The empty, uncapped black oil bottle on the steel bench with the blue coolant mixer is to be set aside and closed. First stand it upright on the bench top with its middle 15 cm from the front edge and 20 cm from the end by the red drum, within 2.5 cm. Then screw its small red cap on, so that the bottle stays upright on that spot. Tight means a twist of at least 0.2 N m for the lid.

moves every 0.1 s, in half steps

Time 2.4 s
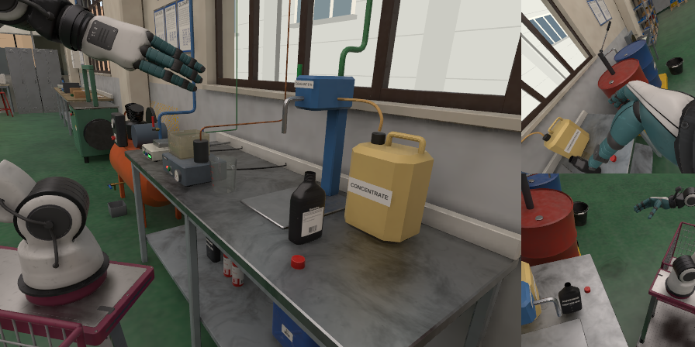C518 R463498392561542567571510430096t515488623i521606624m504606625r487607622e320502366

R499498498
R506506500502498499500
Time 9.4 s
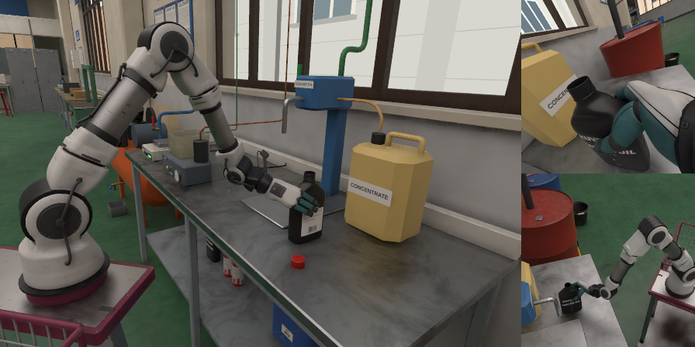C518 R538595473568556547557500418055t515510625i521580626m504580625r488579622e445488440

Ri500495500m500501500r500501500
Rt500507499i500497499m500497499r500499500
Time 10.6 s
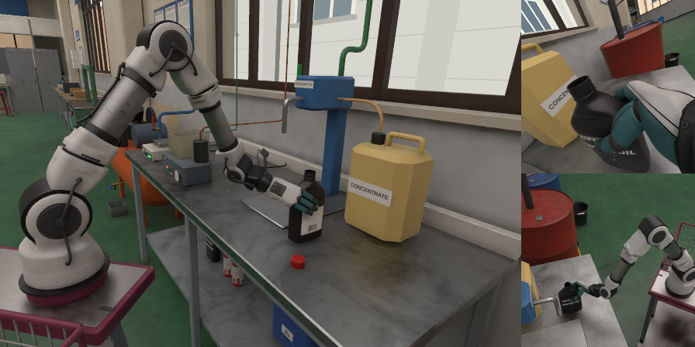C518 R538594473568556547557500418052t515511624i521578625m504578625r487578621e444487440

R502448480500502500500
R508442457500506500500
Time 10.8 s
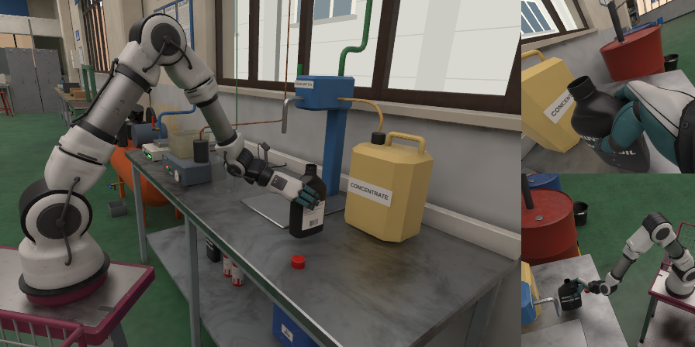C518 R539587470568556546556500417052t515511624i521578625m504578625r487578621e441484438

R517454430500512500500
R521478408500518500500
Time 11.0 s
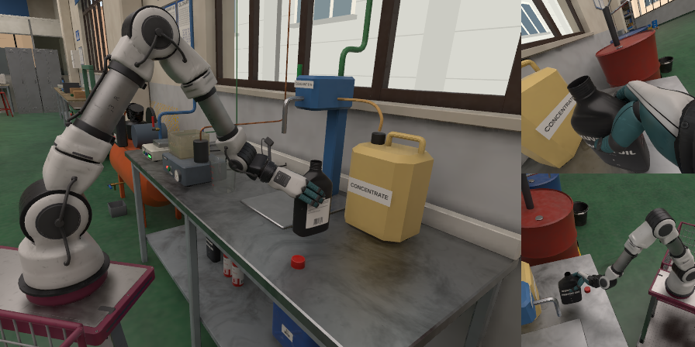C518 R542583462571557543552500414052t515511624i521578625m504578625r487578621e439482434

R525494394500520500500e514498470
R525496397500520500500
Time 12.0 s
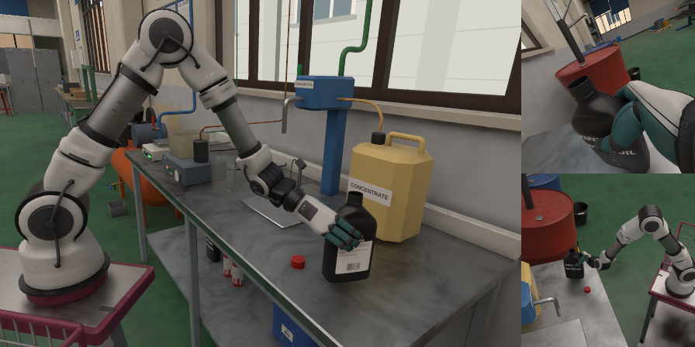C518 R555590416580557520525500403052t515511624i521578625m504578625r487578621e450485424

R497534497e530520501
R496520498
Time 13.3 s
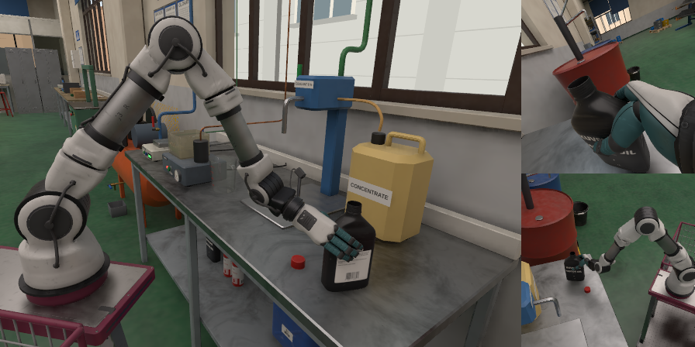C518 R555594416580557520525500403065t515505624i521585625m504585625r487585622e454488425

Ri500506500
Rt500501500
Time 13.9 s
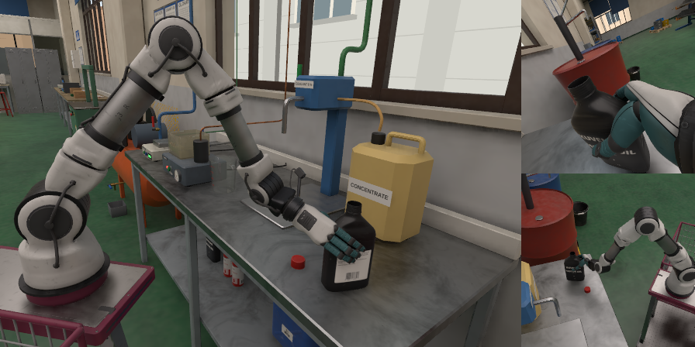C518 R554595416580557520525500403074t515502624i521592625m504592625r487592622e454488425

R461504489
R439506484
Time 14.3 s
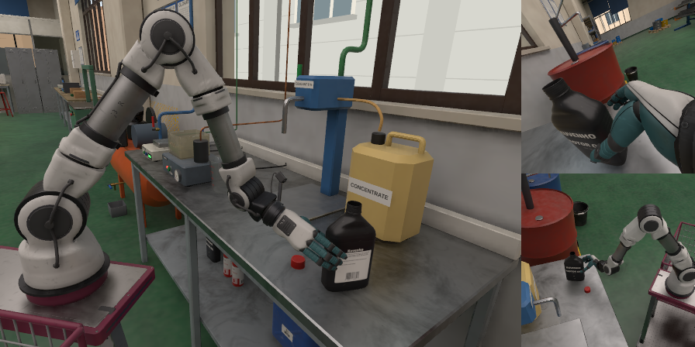C518 R540597412580557520525499403088t515495624i521598625m504598625r487598622e451485423

R398512485492490507500t500506500i500494500m500494500r500494500
R416510503485476513500t500512500i500488500m500488500r500488500
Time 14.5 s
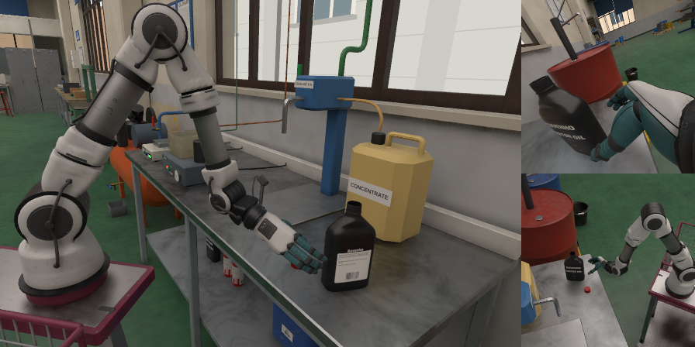C518 R529599411577560522530496405080t515499625i521594625m504594625r487595622e448483422

R446508526476462521500t500511500i500488500m500488500r500488500
R467506539471456525500t500502500i500499500m500499500r500494500
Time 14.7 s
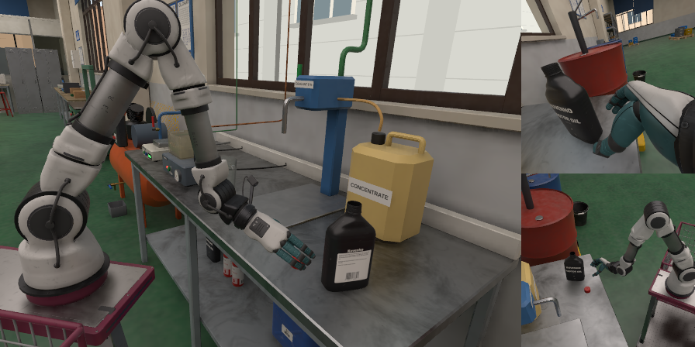C518 R525600414570566526541492409066t515506625i521587625m504587625r487587622e444481422

R480502544470454526500t500510500i500495500m500497500r500497500
R485500544471456525500t500503500i500498500m500498500r500499500
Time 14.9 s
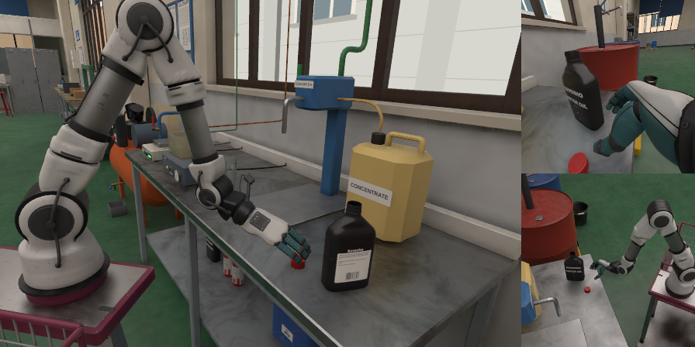C518 R522601420556578529561485422061t515510625i521585625m504586625r487585622e441479421

R485500544471456525500t500511500i500492500m500495500
R488502544471456525500t500498500i500501500m500499500
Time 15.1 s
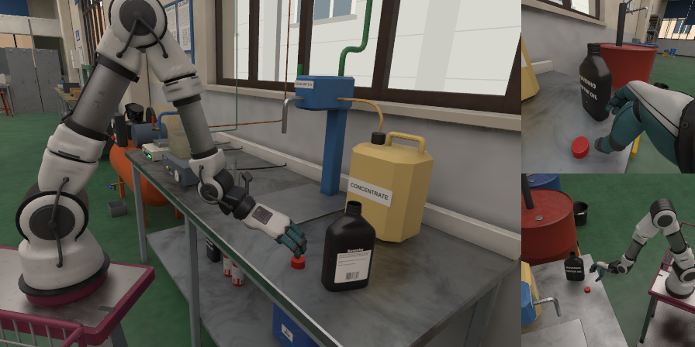C518 R520602425543586528574483435054t515514625i521582626m504584625r487585622e438477421

R491502545471454525500i500501500
R500504537470454523500
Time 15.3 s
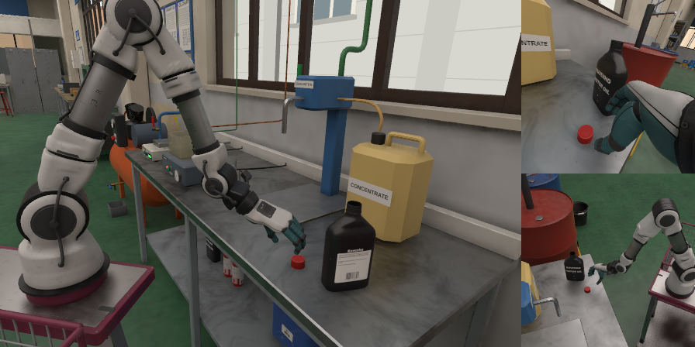C518 R519603429534591525583484447058t515511625i521584626m504584625r487585622e436476422

R510508533470454523500
R525512526471456525500
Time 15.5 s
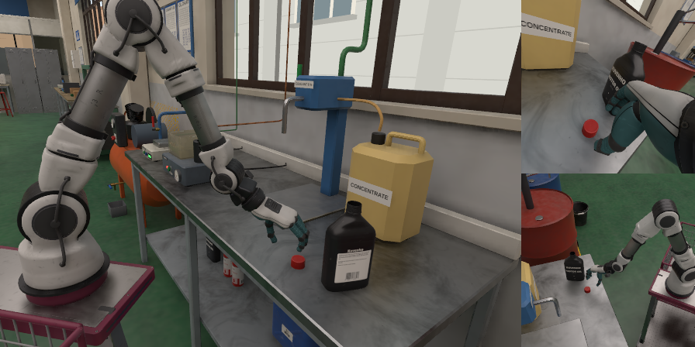C518 R520605433519597517594487468060t515509625i521584626m504584625r487585622e435477423

R534514521473458523500
R533512514477464520500
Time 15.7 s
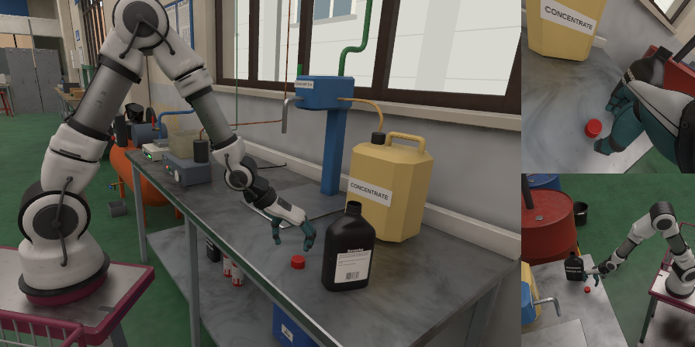C518 R524607435509599509598493484060t515509625i521584626m504584625r487585622e438478425

R529510509482470516500
R522506505486478512500
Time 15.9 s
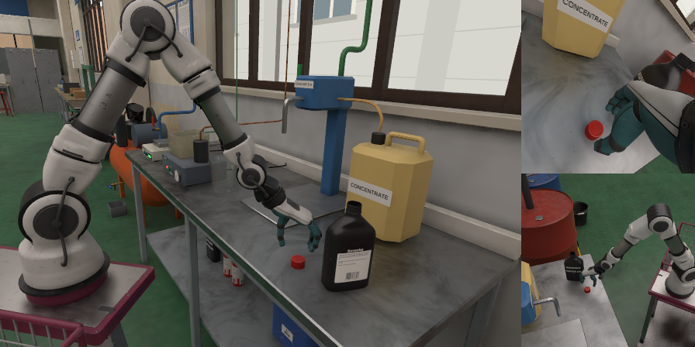C518 R527608435502600503600498494060t515509625i521584626m504584625r487585622e441480427

R514502504491486508500
hold
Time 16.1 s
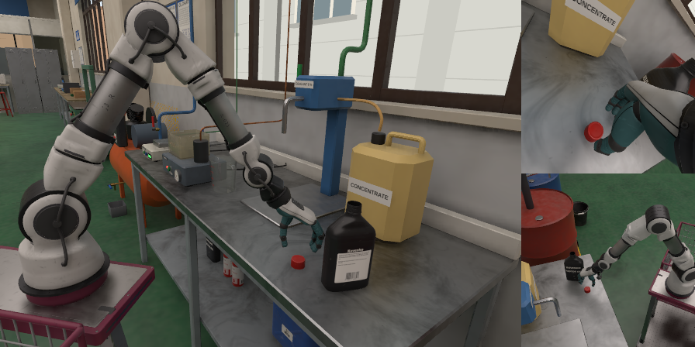C518 R528609436499600500600501499060t515509625i521584626m504584625r487585622e442481428

hold
hold
hold
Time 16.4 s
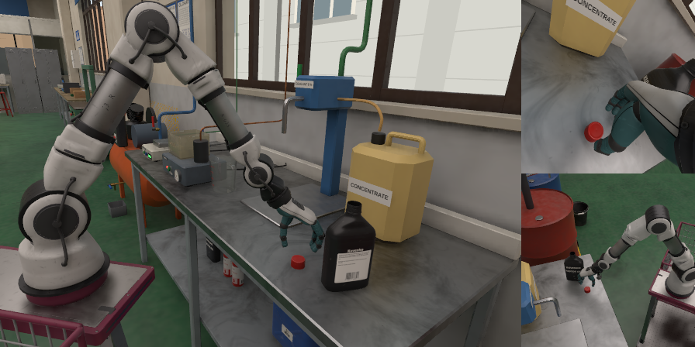C518 R528609436500600500600500499060t515509625i521584626m504584625r487585622e442481429

R500514500t500504500i500496500m500496500r500496500
R503530500t500507500m500498500
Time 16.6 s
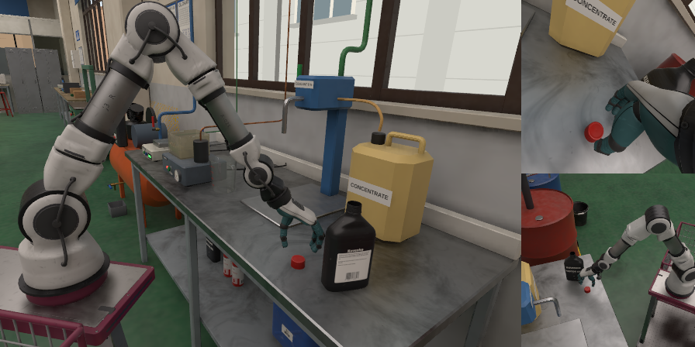C518 R528610436500600500600500499058t515510625i521583626m504584625r487584622e443482429

R504542502t500503500m500497500
R501542502499500498500t500509499i500494499m500496499
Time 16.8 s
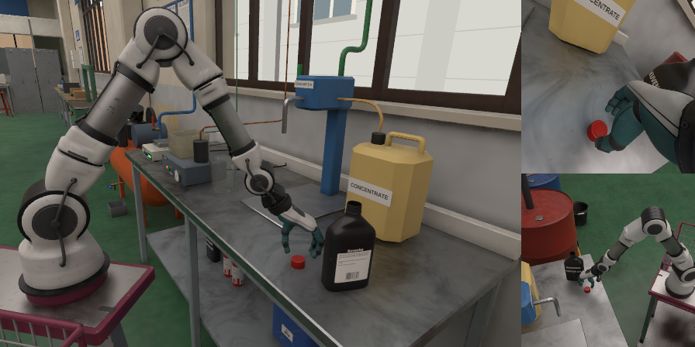C518 R529615436500600500600500499052t515514625i521580626m504582625r487581622e447484429

R500536500t500499500i500500499m500498500
R499526498i500502500
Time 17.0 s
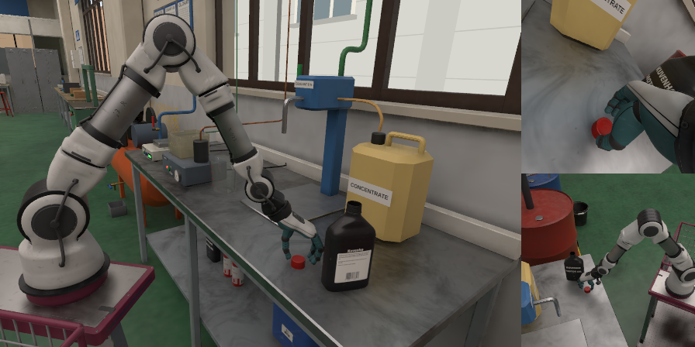C518 R529619437500600500600500499046t515518624i521577625m504579625r487581622e451487430

R497514497
hold
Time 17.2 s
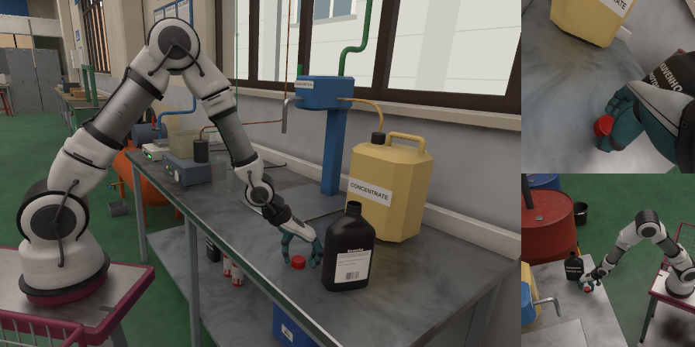C518 R529621436500600500600500499050t515514625i521580625m504580625r487581622e452488430

hold
R497496500t500505500i500495500m500495500r500495500
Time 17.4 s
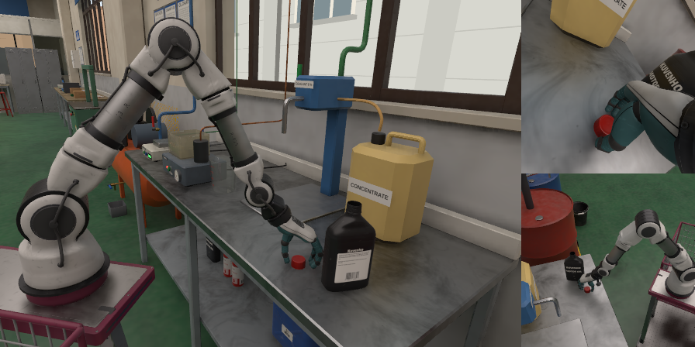C518 R529622436500600500600500499052t515514625i521580625m504580625r487581622e452488430

hold
Rt500505500i500495500m500495500r500495500
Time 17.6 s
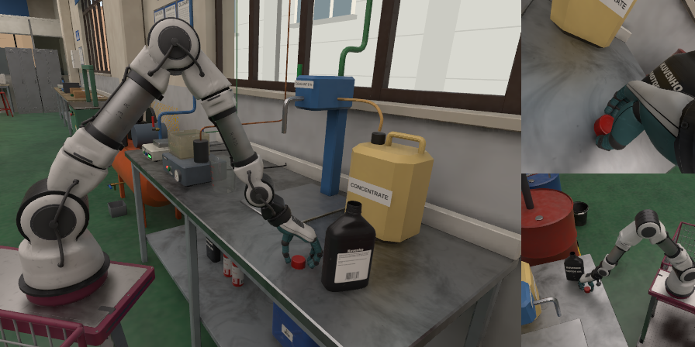C518 R529622436500600500600500499043t515518625i521576625m504575625r487577622e452488430

Rt500505500i500495500m500495500r500495500
Rt500505500i500495500m500495500r500495500
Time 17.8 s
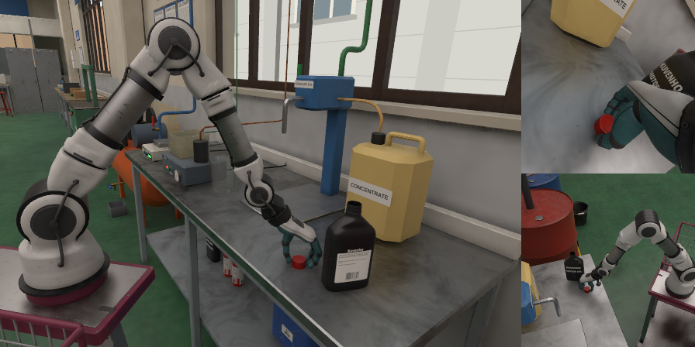C518 R529622436500600500600500499037t515520625i521573625m504572625r487574622e452488430

Rt500504500i500495500m500495500r500495500
Rt500500499i500495500m500499500r500495500
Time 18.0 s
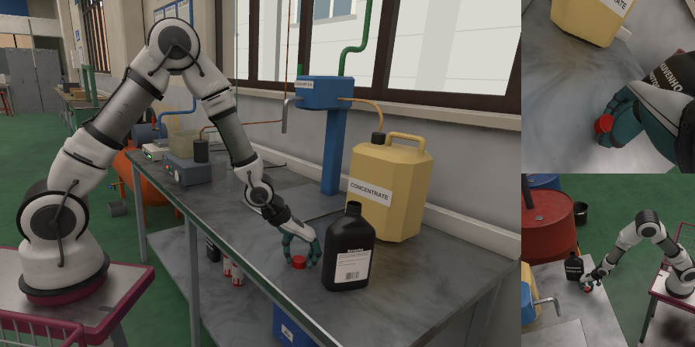C518 R529622436500600500600500499035t515521625i521571625m504571626r487571622e452488430

Rt500506498i500498499m500498499r500495500
Rt501519495i500493498m500495498r500496500
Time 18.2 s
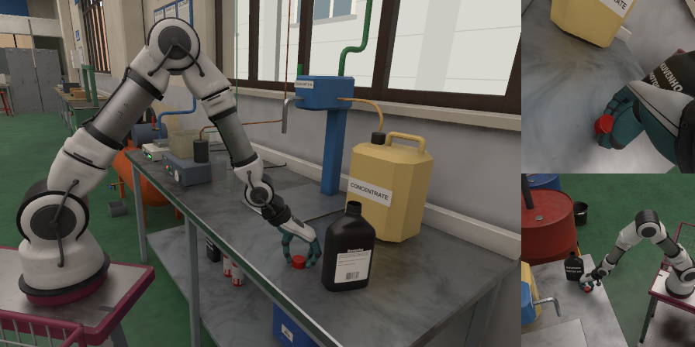C518 R529622436500600500600500499035t515521624i521570625m504571625r487568622e452488430

Rt503530491i499487496m500492497
Rt503531490i499483496m500490497
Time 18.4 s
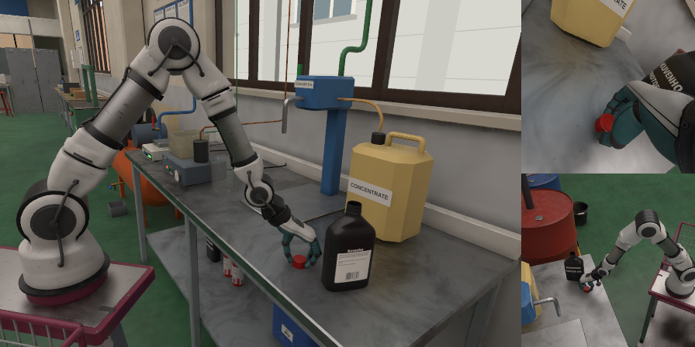C518 R529622436500600500600500499032t515524624i521571625m504571625r487566622e452488430

hold
Rt502528491i499482495
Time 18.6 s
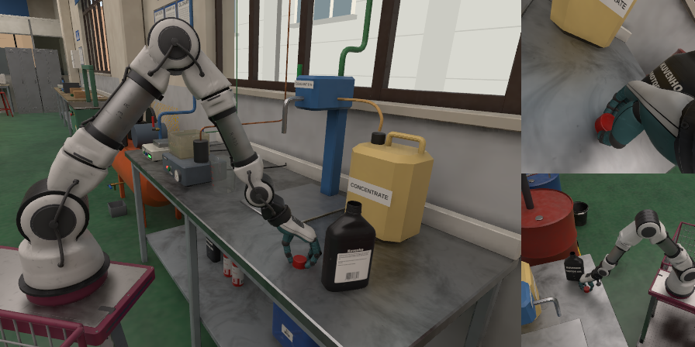C518 R529622436500600500600500499031t515525624i521571625m503571625r487566622e452488430

hold
hold
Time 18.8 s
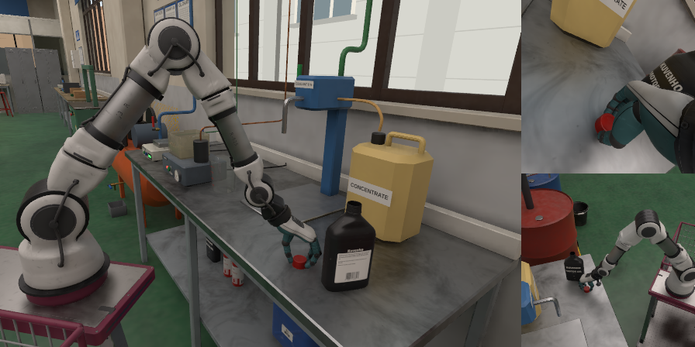C518 R529622436500600500600500499031t515525624i521571625m503571625r487566622e452488430

R499480498
R499458498500498500500
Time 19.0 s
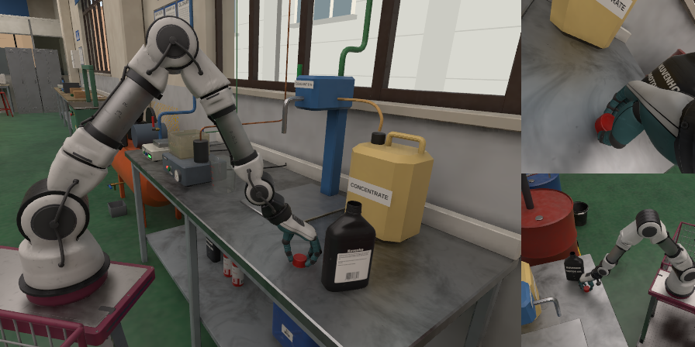C518 R529620436500600500600500499031t515525624i520571625m503571625r487566622e451487430

R500434497500494500500
R505418496500488500500
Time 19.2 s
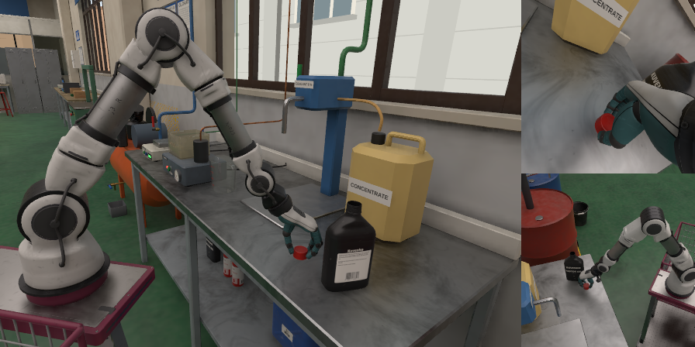C518 R530612436500600500600500502031t515525624i520571625m503571625r487566622e447484428

R515402493502478499500
R522398486500466500500
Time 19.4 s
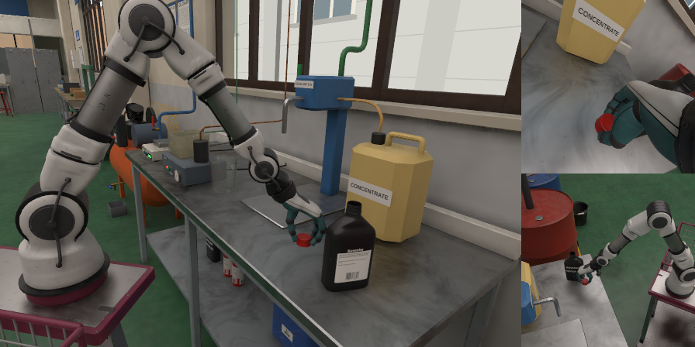C518 R532602436500600500599500512031t515525624i520571625m503571625r487566622e442480422

R527394482500460500500
R528392484500460500500e479480402
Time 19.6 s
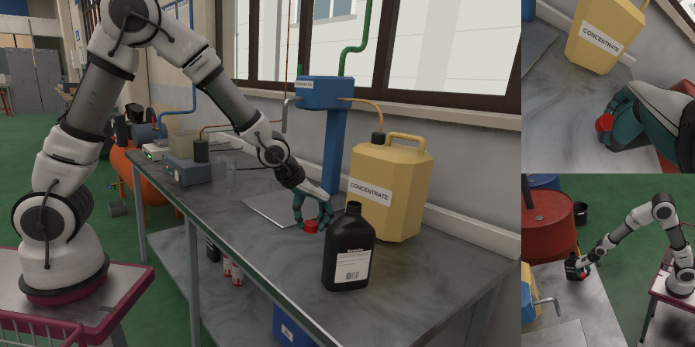C518 R535590434500600499596500526031t515525624i520571625m503571625r487566622e439476410

R529392485501460502500e482488423
R531388487503456500500
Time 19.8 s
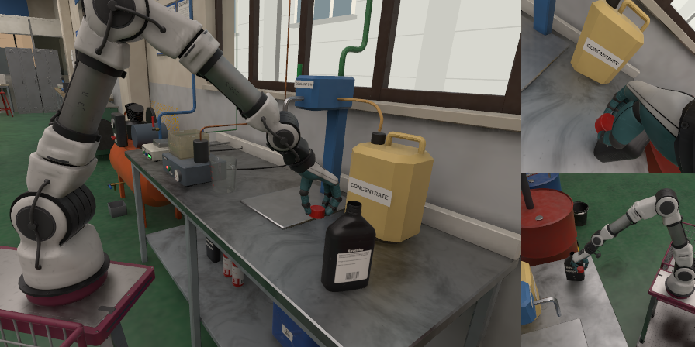C518 R538579433500600499591500541031t515525624i520571625m503571625r487566622e437475402

R531388481502452499500
R531392478502450499500
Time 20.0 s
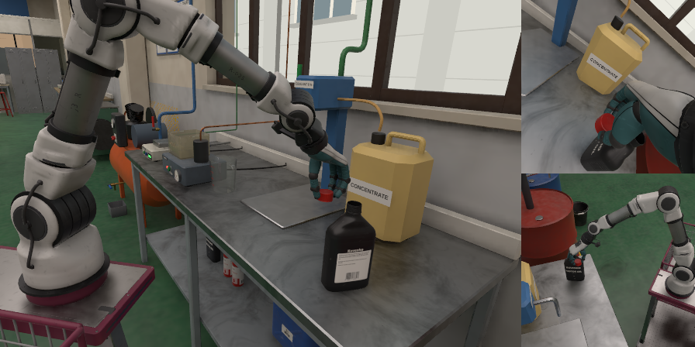C518 R542567431501600499582500557031t515525624i520571625m503571625r487566622e436474395

R530408477500446497500
R529424472498440494500
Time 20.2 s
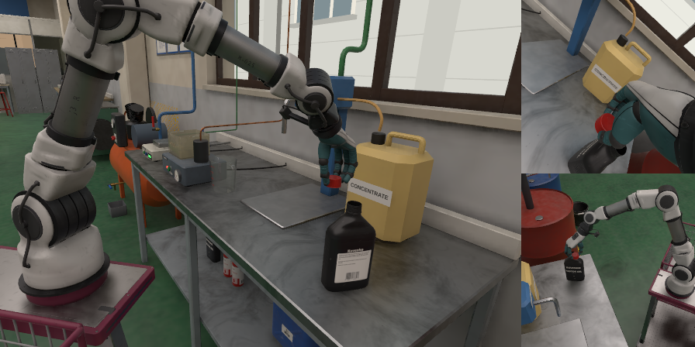C518 R545558428503600499568499573031t515525624i520571625m503571625r487566622e438475390

R525446468497436490500
R520470465497438490500
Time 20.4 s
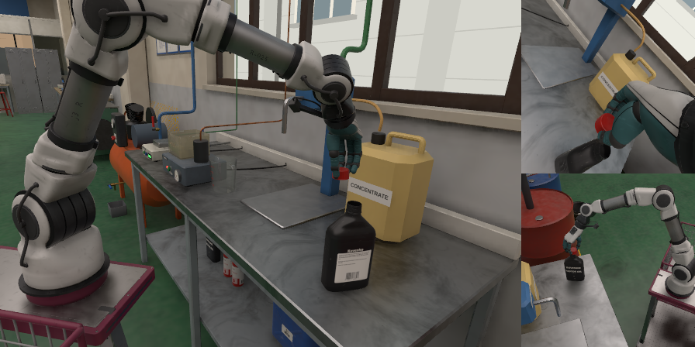C518 R548553425507600498549498587031t515525624i520571625m503571625r487566622e442478385

R517486464495440488500
R515496466495444488500
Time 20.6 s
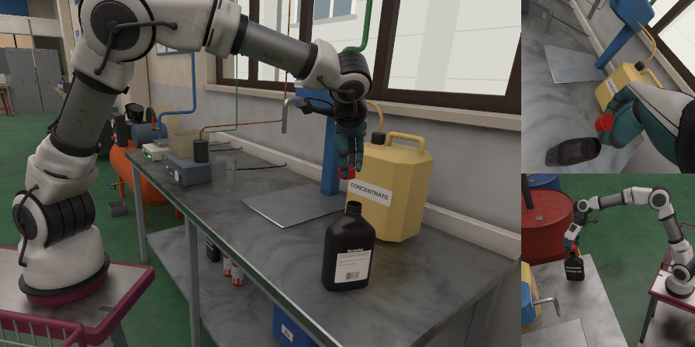C518 R551552422512599498528498596031t515525624i520571625m503571625r487566622e446482380

R512500468497452490500
R508500475498460491500
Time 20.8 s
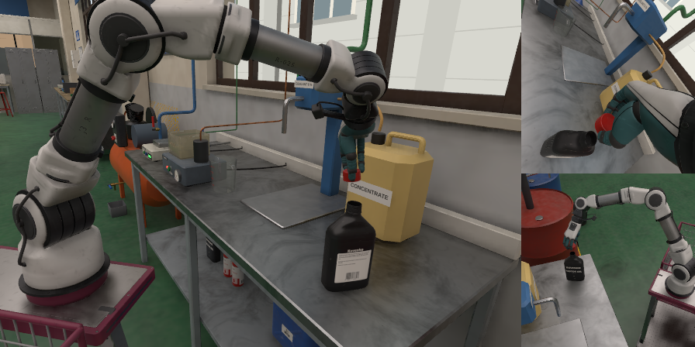C518 R552553418516599499511499599031t515525624i520571625m503571625r487566622e451485376

R504500480498470494500
R502498487499480496500
